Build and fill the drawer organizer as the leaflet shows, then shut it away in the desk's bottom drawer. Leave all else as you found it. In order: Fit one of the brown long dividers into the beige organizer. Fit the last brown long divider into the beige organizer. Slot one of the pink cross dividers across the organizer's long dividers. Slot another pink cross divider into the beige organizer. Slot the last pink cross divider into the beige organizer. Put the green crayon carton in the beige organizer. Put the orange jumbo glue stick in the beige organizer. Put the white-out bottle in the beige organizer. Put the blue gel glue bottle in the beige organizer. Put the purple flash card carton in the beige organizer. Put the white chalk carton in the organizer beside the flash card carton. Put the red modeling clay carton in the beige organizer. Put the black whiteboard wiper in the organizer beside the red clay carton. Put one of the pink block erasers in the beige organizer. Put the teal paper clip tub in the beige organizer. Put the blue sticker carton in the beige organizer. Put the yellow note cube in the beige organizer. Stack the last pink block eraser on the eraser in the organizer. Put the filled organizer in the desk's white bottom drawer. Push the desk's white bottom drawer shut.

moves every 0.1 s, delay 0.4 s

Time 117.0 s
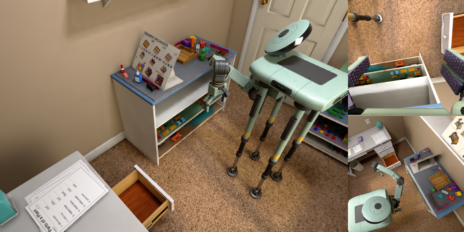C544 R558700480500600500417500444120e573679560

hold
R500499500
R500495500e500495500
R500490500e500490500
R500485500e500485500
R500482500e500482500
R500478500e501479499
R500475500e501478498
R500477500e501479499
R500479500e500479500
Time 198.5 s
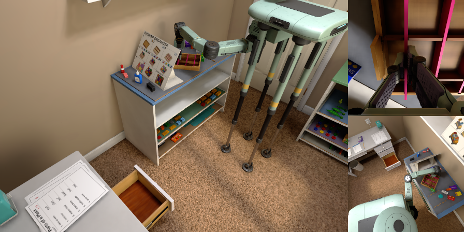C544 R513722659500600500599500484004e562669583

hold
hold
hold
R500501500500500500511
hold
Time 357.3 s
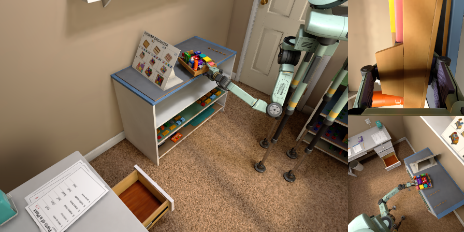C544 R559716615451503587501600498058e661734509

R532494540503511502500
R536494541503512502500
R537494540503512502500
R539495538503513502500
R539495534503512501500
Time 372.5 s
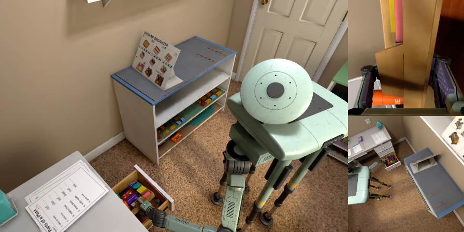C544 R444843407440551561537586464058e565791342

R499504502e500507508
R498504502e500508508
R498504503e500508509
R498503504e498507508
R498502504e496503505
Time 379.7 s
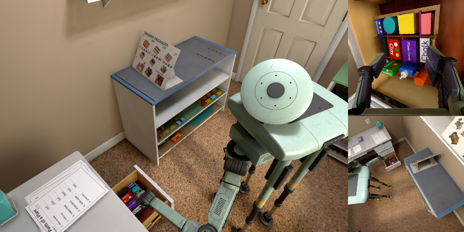C544 R450834411476591535551542425059e537769336

R528502523474527494500
R526501522474526497500
R526501523474526499500
R526501523474526501500
R526501523475526504500
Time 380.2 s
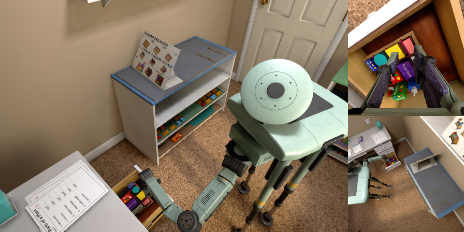C544 R464833423499600498513498401013e512754349

R526501523475526507500e475494561
R523502521477524509500e482500561
R522505520479523510500e486497564
R517509516483520510500e491494562
R512514512487516509500e497501552
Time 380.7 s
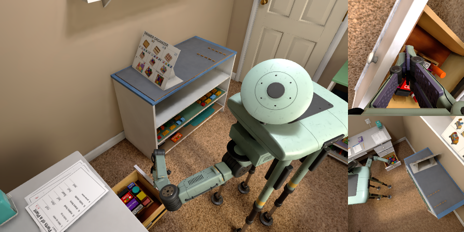C544 R478834435482588455469452418000e494747378

R507521507490512507500e502512537
R503527502493509505500e505518525
R499531499496506503500e506519516
R497531497498503502500e506517509
R497524496499502501500e505514505
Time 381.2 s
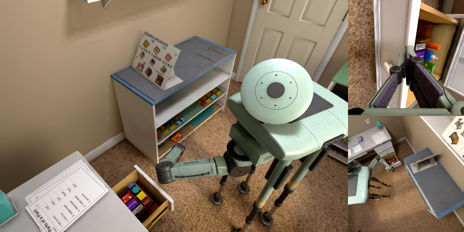C544 R486840442451566443457425449000e491748407

R498516497
R499507499
hold
R500500500
R500500500500500500500
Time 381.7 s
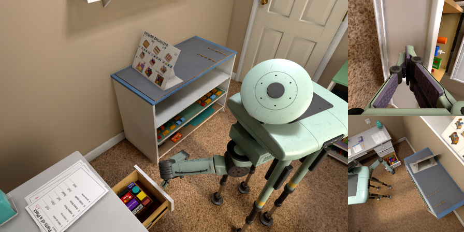C544 R485853441445561443457421456000e494756412

hold
R499500499
R497500497
R494500494
R491500491
R487500487
R483500482
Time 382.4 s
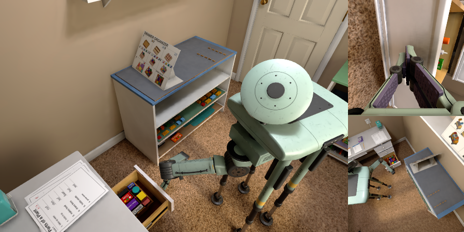C544 R484854440445562444457421456000e494756412

R476499475e496489479
R468499467e496487473
R465499464e497487473
R464500463e498486474
R463500462e499487475
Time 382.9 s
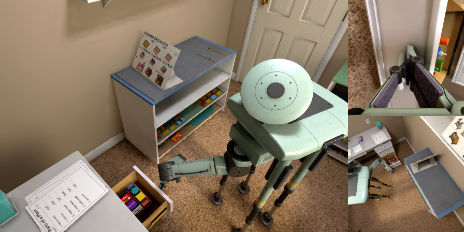C544 R475854431445562444457421456000e492752406

R464499463e500489476
R465499464e504498469
R464499463e506500467
R464499463e505497474
R465499464e504494480
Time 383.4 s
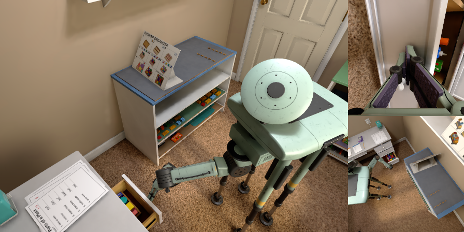C544 R458855414445562444456422456000e491746392

R465499464e507502477
R465499464e508505477
R469500467e506502484
R472500471e504501490
R478499477e506505488
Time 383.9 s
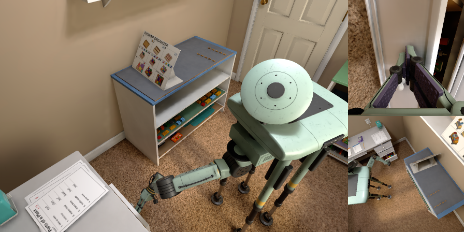C544 R438854393445562444456421456000e494745378

R483499482e507509487
R488500487e505506492
R490500489e502503497
R491500491
R492500492
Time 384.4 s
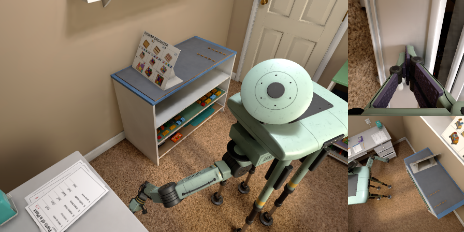C544 R425854380445562444457421456000e497747370

R494500494
R497501497
hold
R498501498
hold
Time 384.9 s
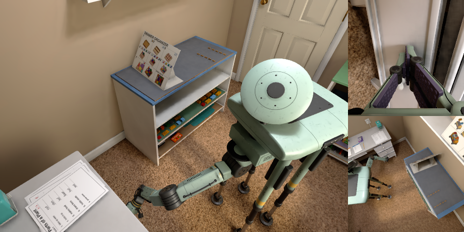C544 R422854377445562444457421456000e498748369

hold
R500500501
R503500504
R510500510
R516499516500500500540
R518494519500500500540
R518489520500500500540
R519484519500500500540
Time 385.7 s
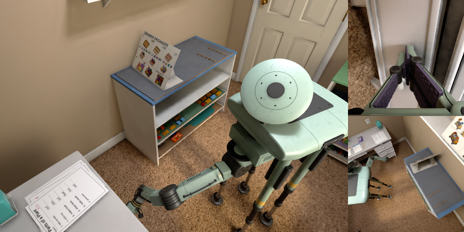C544 R424854378445562444457421456000e498748370

R518481519500500500540e499490497
R518479519500499500540
R518479519500499500540
R517480519500500500540
R517481518499500500540
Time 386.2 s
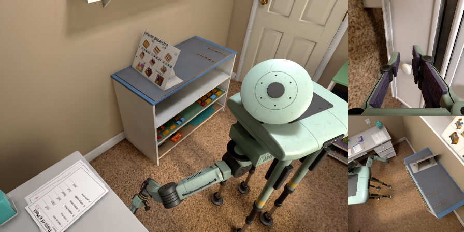C544 R434848389444562444457421456032e497743369

R515484515499500500540
R511487512500500499540
R507491508500499499540
R505494504500499500535
R502498502
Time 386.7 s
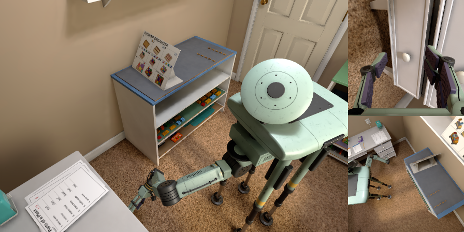C544 R443837398444561444457421456076e495737370

hold
hold
hold
hold
hold
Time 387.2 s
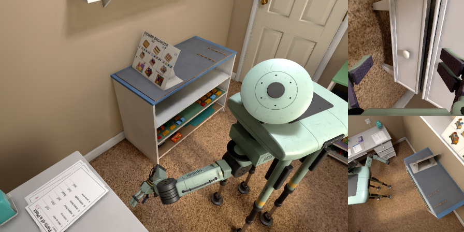C544 R445834400445562444457421456120e495735370

hold
hold
hold
hold
hold
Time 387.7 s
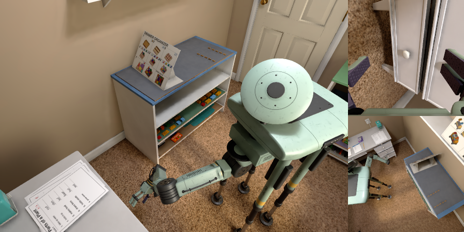C544 R445834400445562444457421456120e495735370

hold
hold
hold
hold
hold
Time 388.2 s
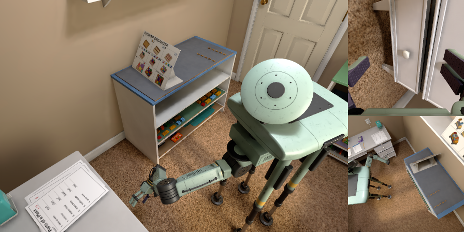C544 R445834400445562444457421456120e495735370

done
